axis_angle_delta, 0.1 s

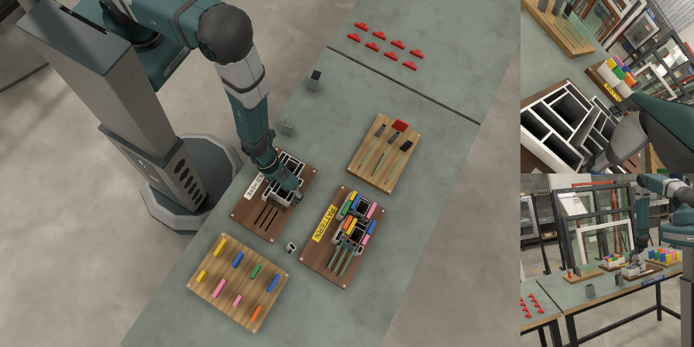R -10 -497 906, -10 1 -100, -3 -100 -1, 94, tips 15 -8 124, 21 103 125, 4 101 125. Base. Camera -333 -589 1960, 29 16 -94, 52 -85 2

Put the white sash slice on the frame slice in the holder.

position: 0.0 0.0 1.5; rotation: -0.21 -0.83 0.52 0.1; gripper: 9.3; thumb: 0.0 0.1 0.0; index: 0.0 0.0 0.0; middle: 0.0 0.0 0.0
base: 0.0 0.0 0.0
